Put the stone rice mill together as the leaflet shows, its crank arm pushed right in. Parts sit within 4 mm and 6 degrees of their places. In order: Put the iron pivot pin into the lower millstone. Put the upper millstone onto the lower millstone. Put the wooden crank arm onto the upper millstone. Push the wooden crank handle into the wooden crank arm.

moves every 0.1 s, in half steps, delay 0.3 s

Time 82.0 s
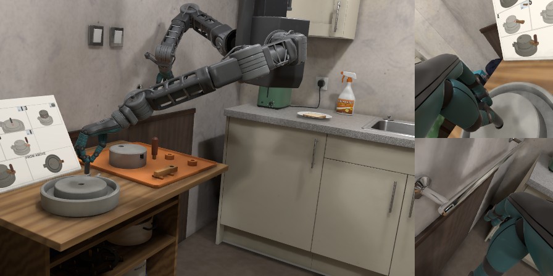C513 R447567765476597504534504594096t515488623i521606624m504606625r487607622e476474810 L414594558479597489590524537007t515466624i521444625m504443625r488449622e530516571

hold
hold
hold
L502504499t500485495i500509496
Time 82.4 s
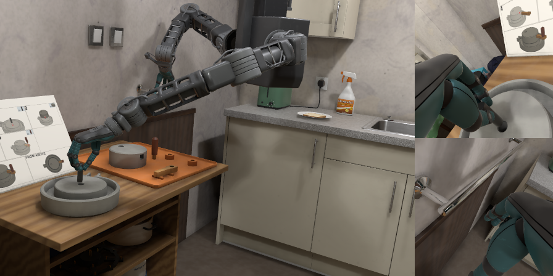C513 R447567766477597504534504594096t515488623i521606624m504606625r487607622e476474810 L412599555479597488589524538007t515466624i521444625m504443625r488449622e526519575

L504508501502500499500
L504510501504500499500
L500510500
L498510501
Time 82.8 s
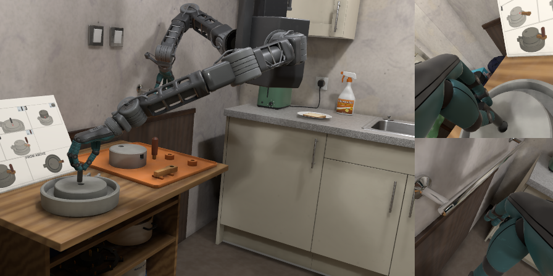C513 R447567766477597504534504594096t515488623i521606624m504606625r487607622e476474810 L412599555479597488589524538007t515466624i521444625m504443625r488449622e526519575

L501512502
L503514501
L500500500
L503498501
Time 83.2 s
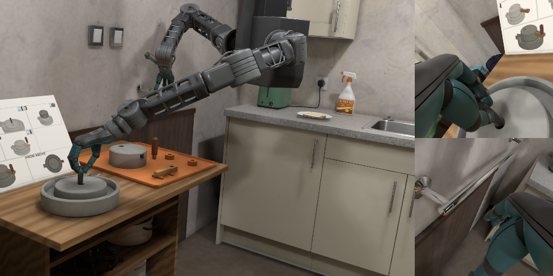C513 R447567765476597504534504594096t515488623i521606624m504606625r487607622e476474810 L412601555479597490589523538007t515466624i522445625m504443625r488449622e526520575

L500500500
hold
hold
hold
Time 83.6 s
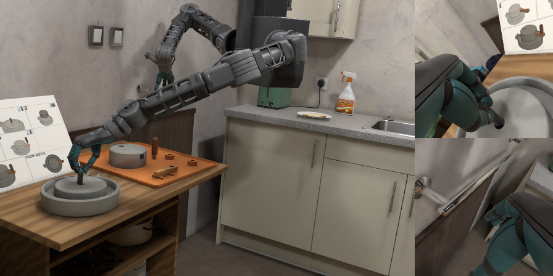C513 R447567766477597504534504594096t515488623i521606624m504606625r487607622e476474810 L412601556479597490589523538006t515466624i522446625m504442625r488449622e526520575

L501490502
L501482502
L500484500t501486495i499507497m500507497
hold
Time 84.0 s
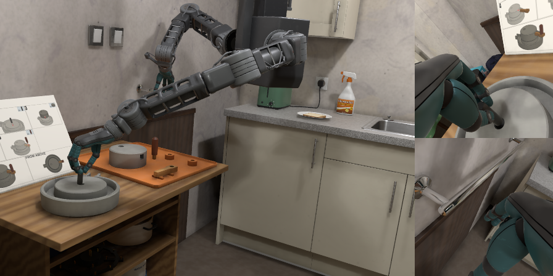C513 R447567765477597504534504594096t515488623i521606624m504606625r487607622e476474810 L412601556479597490589523538006t515466624i522446625m504442625r488449622e526520575

hold
hold
hold
L499500498501500497500
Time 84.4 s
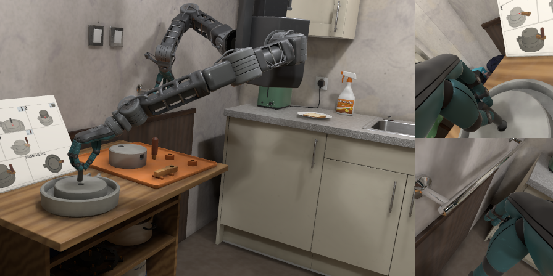C513 R447567765477597504534504594096t515488623i521606624m504606625r487607622e476474810 L412599556479597490589523539006t515465624i522445625m504443625r488449622e527519574

L499502498503500495500
L497500499503500495500
L497502499503500495500
L498504501503500495500
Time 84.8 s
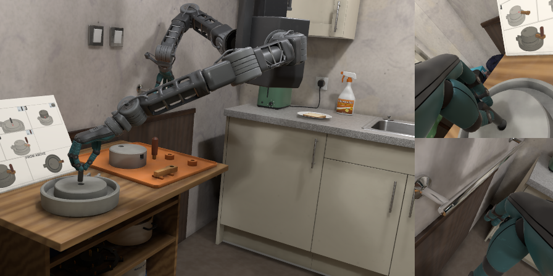C513 R447567765477597504534504594096t515488623i521606624m504606625r487607622e476474810 L412599556481598490590522539006t515465624i522445625m503443625r488449622e526519574

L500506500503500495500
L499508498
L499510498
L500512500
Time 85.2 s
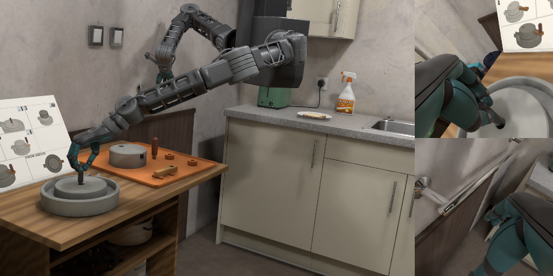C513 R447567765477597504534504594096t515488623i521606624m504606625r487607622e476474810 L412600556484598492590518539006t515465624i522445625m503443625r488449622e524518576

L501512502
L500512500
L500510500
L500510500
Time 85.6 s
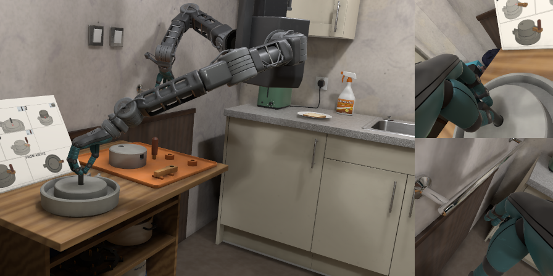C513 R447567765477597504534504594096t515488623i521606624m504606625r487607622e476474810 L412602555485599493591517539006t515465624i522445625m503443625r488449622e523519577

L500510500
L499512498t502486495m501508496
L499512498
L500512500
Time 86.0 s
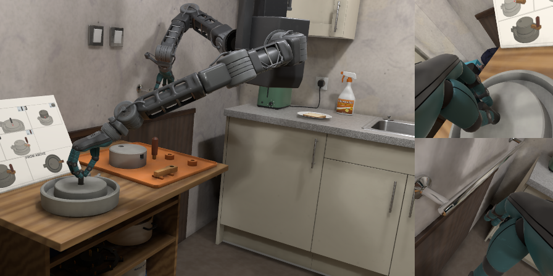C513 R447567765477597504534504594096t515488623i521606624m504606625r487607622e476474810 L412605556485599493591517539006t515465624i522445625m503443625r488449622e523521578

L500510500
L500510500
L500510500
L500510500
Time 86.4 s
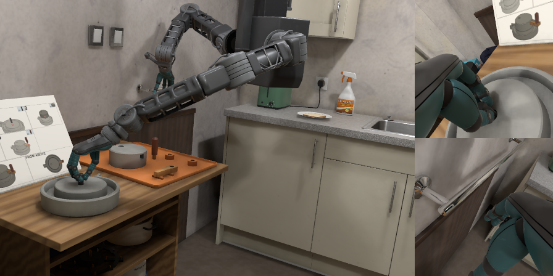C513 R447567765477597504534504594096t515488623i521606624m504606625r487607622e476474810 L412607555485599493591516539006t515465624i522445625m504443625r488449622e522523579

hold
L502506499
L500500500
hold
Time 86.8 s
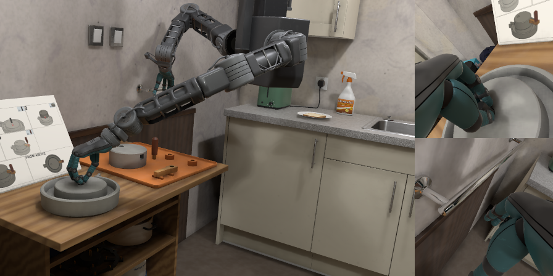C513 R447567765477597504534504594096t515488623i521606624m504606625r487607622e476474810 L412609556485599493591517539006t515466624i522446624m504443625r488449622e522524580

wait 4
Lt501492498i499504499m500504499
L502500499t500499500i500501500m500501500
Lt500502500i500498500m500498500r500498500
Lt500504500i500496500m500496500r500495500
L500502500t500508500i500489500m500490500r500486500
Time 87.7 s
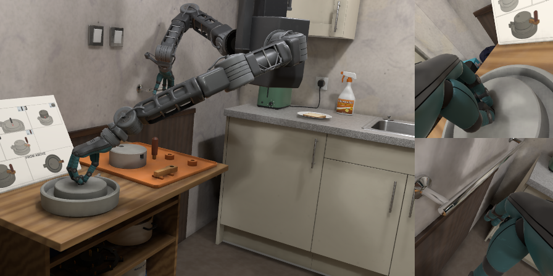C513 R447567765477597504534504594096t515488623i521606624m504606625r487607622e476474810 L412609556485599493591517539007t515466624i522445625m504443625r488449622e522524580

Lt500508500i500488500m500490500r500488500
Lt500504500i500492500m500494500r500491500
Lr500494500
L500486500t500494500i499503500m501505500r500505500
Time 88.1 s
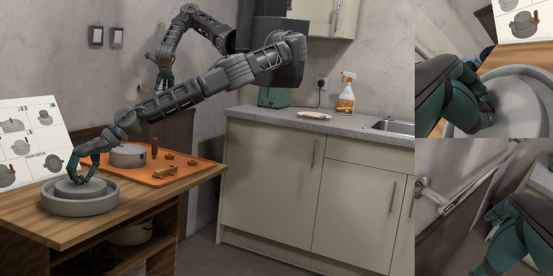C513 R447567765477597504534504594096t515488623i521606624m504606625r487607622e476474810 L412609555485599493591517539014t515469624i522442625m504440625r488445622e522524580

L503456501t500495500r500505500
L503436501t500505500i500495500m500495500r500493500
L502436499r500490500
L501454502r500492500
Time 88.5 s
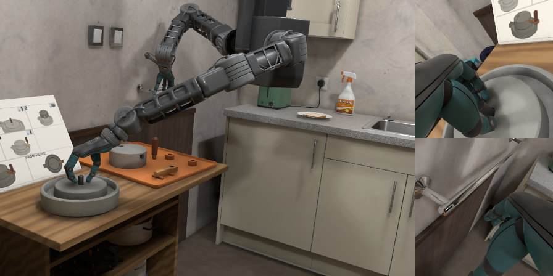C513 R447567765477597504534504594096t515488623i521606624m504606625r487607622e476474810 L412609556485599493591517539028t515475624i522432625m504432625r488433622e522523579

L501478502
Lm500499500
hold
hold
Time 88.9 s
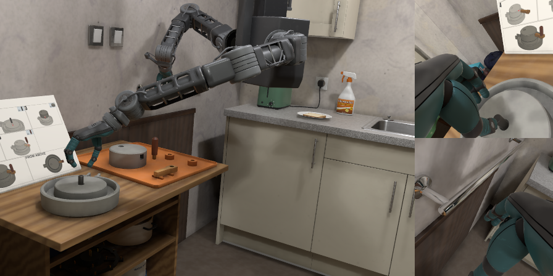C513 R447567765477597504533505594096t515488623i521606624m504606625r487607622e476474810 L413597555485599493590517539033t515477624i521429625m504429625r488429622e526517574

hold
R503504495496502499500
R507510489489506499500
R510518480482512498500e506510511
R515526470475516496500e506512513
R518530458466520494500e510522518
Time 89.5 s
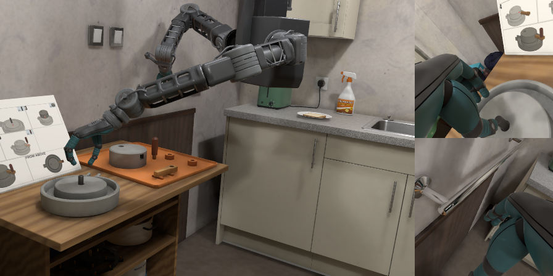C513 R448568765477597503534506594096t515488623i521606624m504606625r487607622e476474810 L413595556485599493590517539036t515478624i521428625m504427625r487427622e526516574

R521530444460526493500e512532523
R523528431453532493500e511538521
R521526417446538491500e515544527
R519518405441544488500e518550528
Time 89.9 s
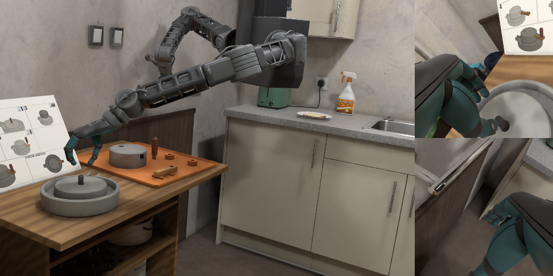C513 R451573758479597488545521587096t515488623i521606624m504606625r487607622e478478813 L413595556485599493590517539036t515479624i521428625m504427625r487427622e526516574

R513506394436550486500e519558525
R502490386434556484500e521564525
R491474380430562481500e523570524
R479460382428566476500e521574518
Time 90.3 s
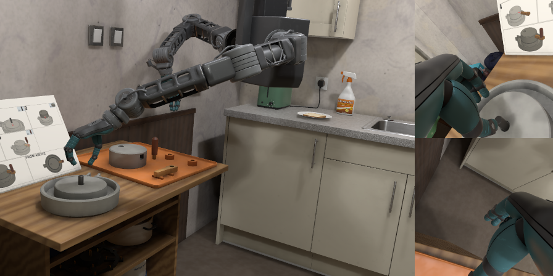C513 R455578740478588458568545558096t515488623i521606624m504606625r487607622e480486818 L413595556485599493590517539036t515479624i521428625m504427625r487427622e526516574

R465446389427568472500e519576513
R450434401426570468500e520580508
R436426416427572464500e518580502
R425426434429572458500e516582497
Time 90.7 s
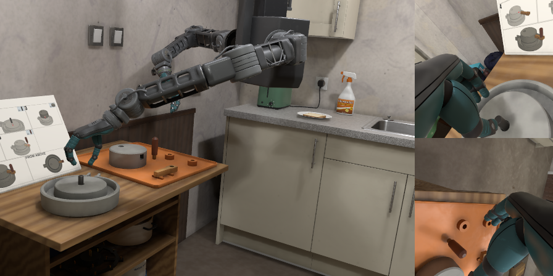C513 R454572714463564432588547497096t515488623i521606624m504606625r488607622e485501822 L413595556485599493590517539036t515479624i521428625m504427625r487427622e526516574

R419432453432570453500e516588490
R415442472435568450500
R416454488438566447500
R420468500442562446500
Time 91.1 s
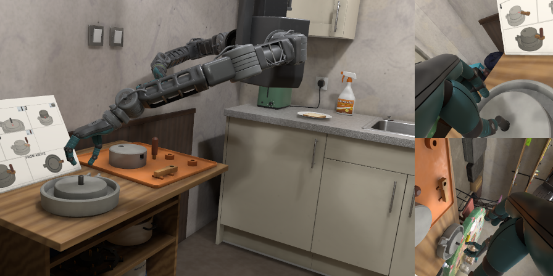C513 R440555696440540431577504436096t515488623i521606624m504606625r488607622e488517823 L413595556485599493590517539036t515479624i521428625m504427625r487427622e526516574

R425486508445558444500
R434502512450554445500e512576466
R447516512455548448500e511572463
R459526510459542448500e509562463
